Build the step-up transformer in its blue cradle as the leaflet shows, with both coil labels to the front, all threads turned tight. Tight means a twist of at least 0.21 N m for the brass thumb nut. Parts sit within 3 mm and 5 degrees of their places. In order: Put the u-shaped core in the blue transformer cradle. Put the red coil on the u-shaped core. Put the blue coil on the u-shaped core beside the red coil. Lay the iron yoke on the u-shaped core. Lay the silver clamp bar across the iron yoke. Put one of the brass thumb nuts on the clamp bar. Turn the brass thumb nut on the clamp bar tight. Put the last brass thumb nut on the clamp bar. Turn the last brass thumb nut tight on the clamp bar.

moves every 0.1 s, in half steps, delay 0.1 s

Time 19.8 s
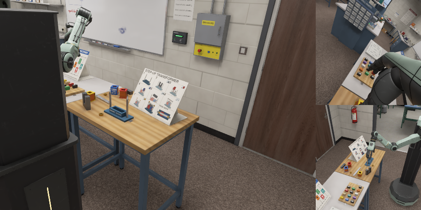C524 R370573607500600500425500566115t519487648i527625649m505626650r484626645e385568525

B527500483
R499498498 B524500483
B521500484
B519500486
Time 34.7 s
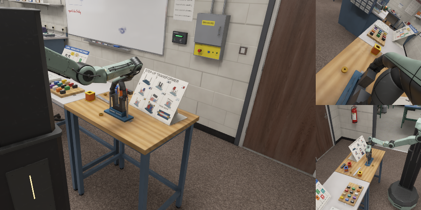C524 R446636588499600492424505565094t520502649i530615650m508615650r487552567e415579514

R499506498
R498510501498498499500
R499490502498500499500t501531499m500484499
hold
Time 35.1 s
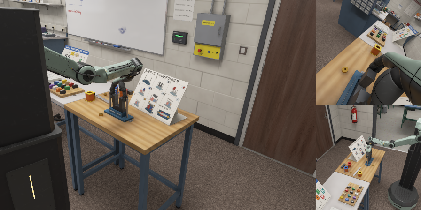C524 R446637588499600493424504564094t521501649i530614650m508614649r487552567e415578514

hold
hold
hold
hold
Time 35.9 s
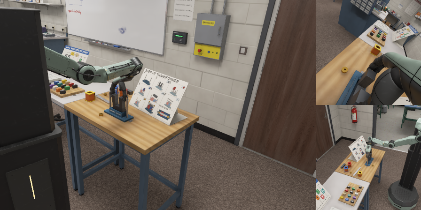C524 R446636588499600492424504564094t520501649i530614650m508614650r487552567e415577514

R501492502497498505500
R500492500497500505500
hold
R499492498501500502500
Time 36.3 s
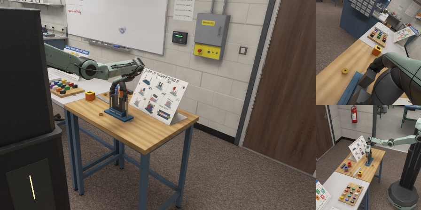C524 R446637589495599490423503563094t519501649i530614650m508614650r487552567e417572516

R498496499
R498500499
R499504498
R499508498
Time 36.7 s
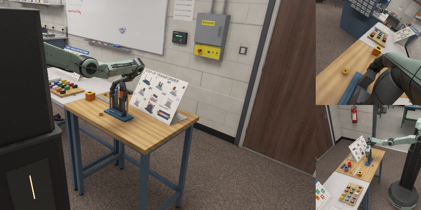C524 R446637589495599489423503563094t519501649i530614650m508614650r487552567e418570517

R500488500500500500500
R504480499
hold
R496498493501500502500t501523495i500482498m499482498
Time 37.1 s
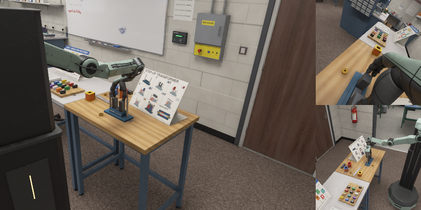C524 R446636590495599489423503563062t520522649i530604651m508603649r487552567e418570517

Rt501518495i500482497m499482498
Rt501517495i500482497m500482498
R500514500t501513496i500487497m500486498
Rt500510497i500490498m500490498
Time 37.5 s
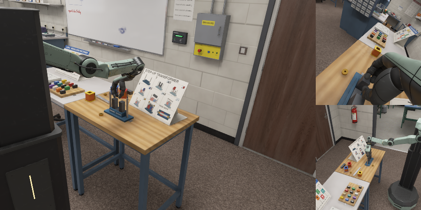C524 R446636589495599489423503563016t522547644i529583648m508582647r487552567e418570517

Rt497482506i501505502m500506503r500496513
Rt497482507i501505503m501506504
Rt498489506i501503503m501502504r500498510
R500500500i500497500m500497501
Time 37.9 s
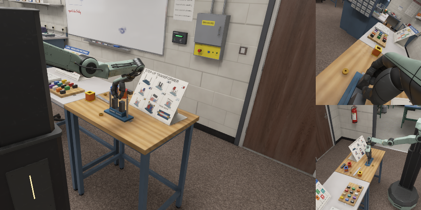C524 R446637589495599489423503563022t520540647i530581649m508581649r487548577e418570517

Rt500506500i500495500m500495500
Rt500507500i500494500m500495500
Rm500495500
Rt500504500i500495500m500495500
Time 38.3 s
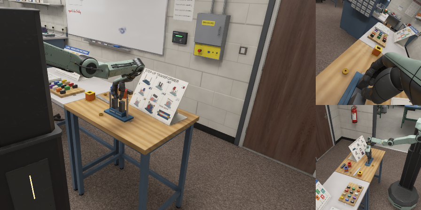C524 R446637589495599489423503563014t519542649i531576650m508575650r487548580e418570517

Rt500505500i500494500m500495500
Rt500505500i500494500m500495500
Ri500494500m500495500
R499494498502500501500t500495500i500500499m499500500
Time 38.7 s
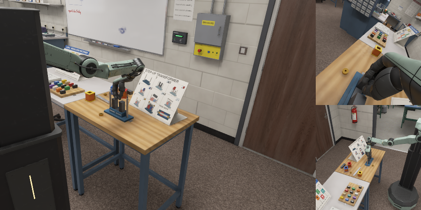C524 R446637589495599489423503563001t520548649i531569650m508569650r487548580e418570517

R498476499502502501500t500490500i500505500m500505500
R494458500501504502500t500487500i500510500m500509500
R482450503500508500500t500488499i500511500m500511500
R473450506500514500500t500488500i500511500m500511500
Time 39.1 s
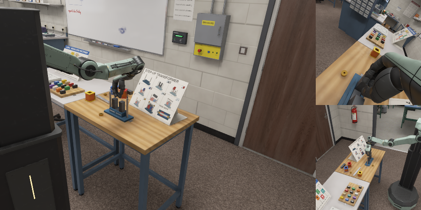C524 R445632589493599491424501565012t520541649i531572650m508572650r487548580e417573516

R463456509500518500500t500489500i500511500m500511500
R454464512502522499500t500489500i500511500m500511500
R445472513502526499500t500489500i500511500m500511500
R439478512500530500500t500488500i500511500m500511500
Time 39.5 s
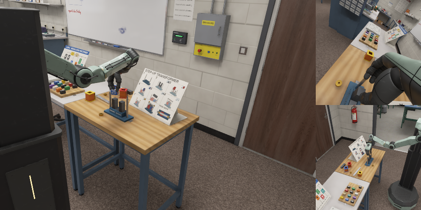C524 R438622591494600493433501574040t519527649i531586650m508586650r487548580e410584513

R428484518500536500500t500489500i500510500m500510500
R419488521502540499500i500507500
R408494522502544499500t500496500
R405500523502546499500
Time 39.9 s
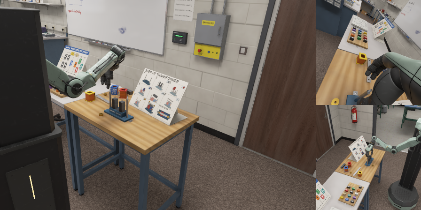C524 R422618595493600496456501590066t519514649i531599650m508599650r487548580e398596509

R401504524501548498500
R401506526501548498500
R401508526501548498500
R401508524499548498500
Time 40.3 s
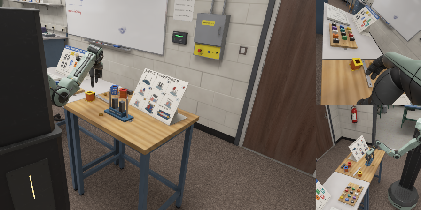C524 R400619600493600499492500600069t519512649i531600650m508600650r487548580e381607505

R401508524499548496500
R401510526501550496500
R403510526501548496500
R405512525499546496500
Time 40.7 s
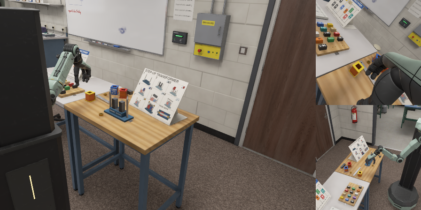C524 R379621606496600501530500595069t519512649i531600650m508600650r487548580e365611504

R415512524499542498500
R429514520499534498500
R446516515499526498500
R461518510498518499500
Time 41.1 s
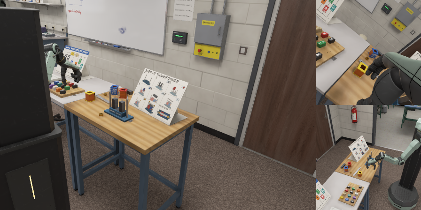C524 R360623610498600502559500581069t519512649i531600650m508600650r487548580e352609508

R480512504500510500500
hold
hold
hold
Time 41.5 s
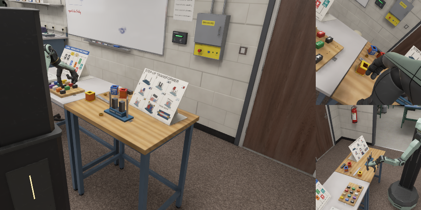C524 R354626612499600502566499575069t519512649i531600650m508600650r487548580e348608509

R500498500
R498490501e501488502
R498474501e501474502
R500462500e501462502
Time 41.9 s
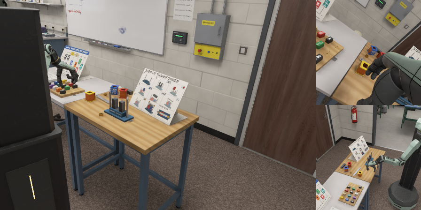C524 R354625612499600502566500575069t519512649i531600650m508600650r487548580e348607509

R502458499e501458502
R502460499e500458500
R500472500e500468500
hold
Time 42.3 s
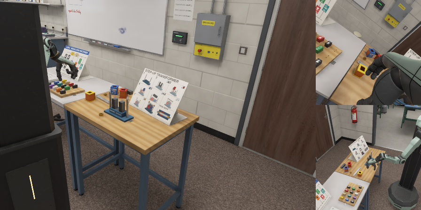C524 R355616612499600502566499575069t519512649i531600650m508600650r487548580e348598509

hold
hold
hold
hold
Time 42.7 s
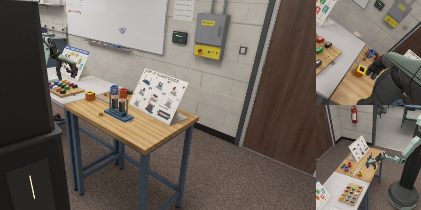C524 R355615612499600502566500575069t519512649i531600650m508600650r487548580e348597509

hold
B505500496
B512500488
B520500480
B527499473
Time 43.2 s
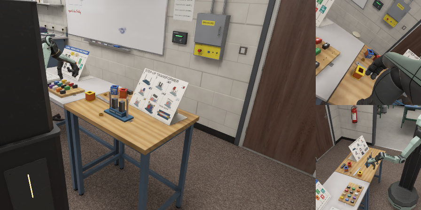C524 R357614614499600502568499574069t519512649i531600650m508600650r487548580e348596511

R499502504 B534499465
B540499460
B546498455
B551498449
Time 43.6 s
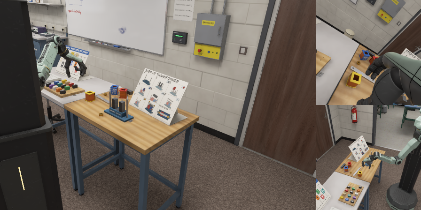C524 R366615627499600502575499566069t519512649i531600650m508600650r487548580e346597524

R501502502 B555497446
B558497442
B560496441
R502500501 B561496440
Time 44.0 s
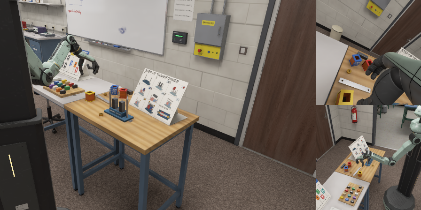C524 R384615645499600502586499551069t519512649i531600650m508600650r487548580e347597546

B561496441
B560496442
B559497443
B556497447
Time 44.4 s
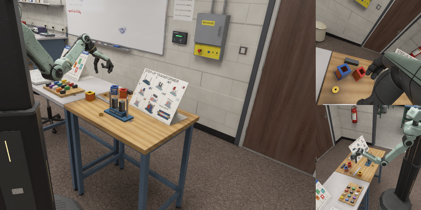C524 R408615660500600502594500534069t519512649i531600650m508600650r487548580e352596570

B551497449
B547497454
R501498496 B542498460
B535498467
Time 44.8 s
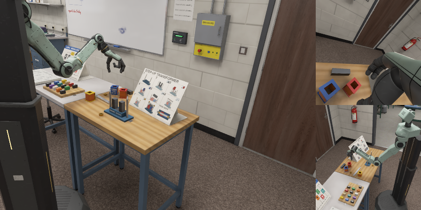C524 R428615669500600502598500519069t519512649i531600650m508600650r487548580e359596590

R498498499 B528499472
R498498499500500500500 B521499480
B514499487
R497498497 B507499493
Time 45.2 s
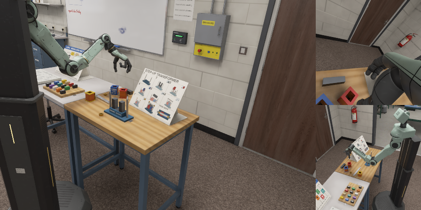C524 R439615673500600502599500511069t519512649i531600650m508600650r487548580e365596600

hold
hold
hold
hold
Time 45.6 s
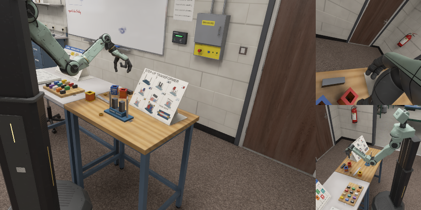C524 R439615673500600502599500511069t519512649i531600650m508600650r487548580e365596602

hold
hold
hold
R501518498500508500500 B500500500
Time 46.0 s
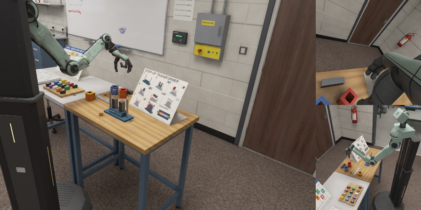C524 R439615673500600502599500511069t519512649i531600650m508600650r487548580e365596601

R505538496500516500500
R508554498498518501500
R508564498498520501500
R506574498498518501500
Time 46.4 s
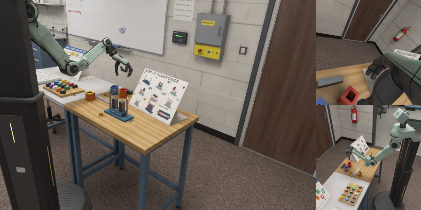C524 R441624672500600501600500499069t519512649i531600650m508600650r487548580e365597601

R503578497498512499500
R502572499499508498500
R500564500
R500550500502502499500
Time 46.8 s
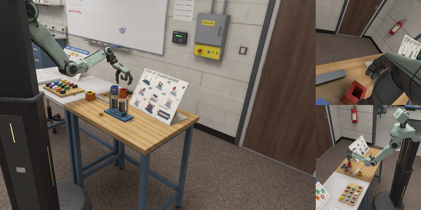C524 R442641672500600500600500490069t519512649i531600650m508600650r487548580e363598601

R499538498
R499520498
hold
hold
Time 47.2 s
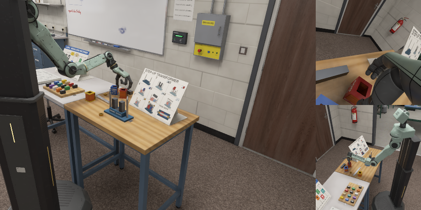C524 R442648672500600500599500489069t519512649i531600650m508600650r487548580e363599600

hold
hold
R501510502
R501520502
R501526502
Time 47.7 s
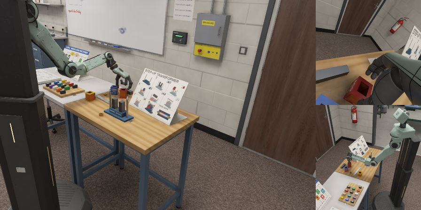C524 R442649672500600500599500490069t519512649i531600650m508600650r487548580e363599600

R500528500
R500524500
R500520500
R500516500
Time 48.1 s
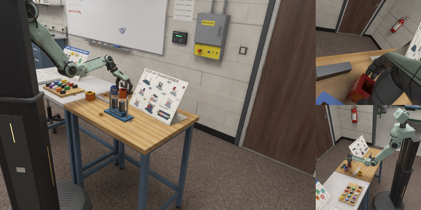C524 R442655672500600500599500489069t519512649i531600650m508600650r487548580e363599600

R500512500
R500506500
hold
hold
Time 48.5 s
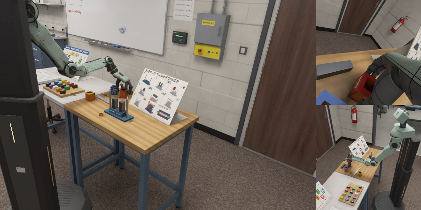C524 R442657672500600500599500489069t519512649i531600650m508600650r487548580e363599600

Rt500503500i500498500m500498500
Rt500506500i500495500m500495500
Ri500495500m500495500
Rt500504500i500495500m500495500
Rt500504500i500495500m500495500
Ri500495500m500495500
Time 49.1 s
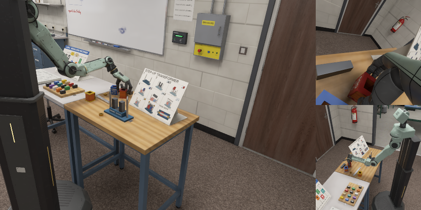C524 R442657672500600500599500489057t519518649i531594650m508594650r487548580e363599600

Rt500504500i500495500m500495500
Rt500504500i500495500m500495500
Rt500504500i500495500m500495500
Rt500504499i500498499m500498499
Rt501516497i499493499m500493498r500500497
Rt502527494i499489498m500488496r500500496
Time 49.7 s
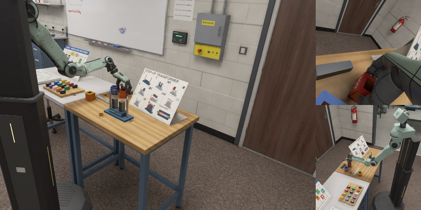C524 R442657672500600500599500489048t519521649i531588650m508588650r487548580e363599600

R499498498500498500500t502529493i499486497m500487496
R500490492500494500500t502530493i499485497m499485496r500500496
R501480483500490500500
R501476464500480500500i498485497r500500497
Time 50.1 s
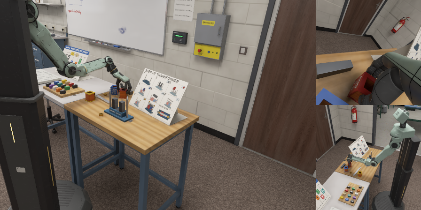C524 R442657671500600500600500492045t519523648i531587650m508588650r487548576e362599598

R502478445500468500500m500485495r500501497
R504486432500460500500
R504490425500456500500r500501497
R504496425500458500500
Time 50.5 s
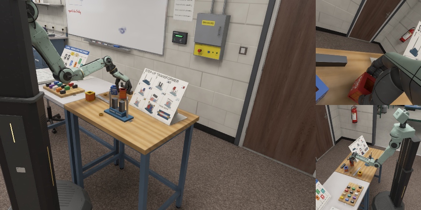C524 R442653660500600500599500515045t519523649i530587650m508587650r487549571e358606586

R504498430500460500500t503530492m499485495r500501497
R503500436500462500500
R503500443500466500500
R503502447498470501500r500502499
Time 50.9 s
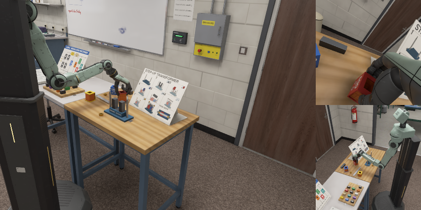C524 R443653645500600500589500545045t519523649i530587650m508587650r487550568e354611572

R502504453500472500500
R502504460500476500500
R501506464498480501500
R499508471500484500500
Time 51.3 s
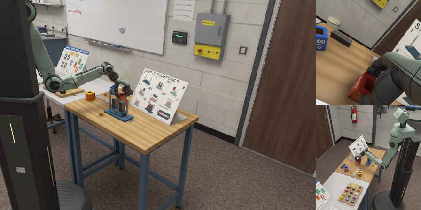C524 R444654634501600500577500563045t520523649i530587650m508587650r487552567e352612566

R502510479501488502500
R500510487
R501510496498498501500
hold
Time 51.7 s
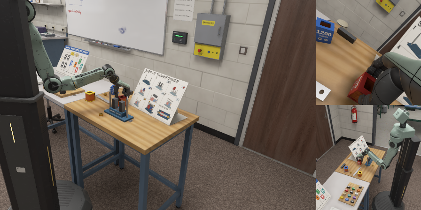C524 R444656629500600500571500570045t520523649i530587650m508587650r487552567e352613564

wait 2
R498500501t501515498i499492499m500492498
Rt500501500i500499500m500499500
R500498500t500499500i500501500m500501500
R500494500
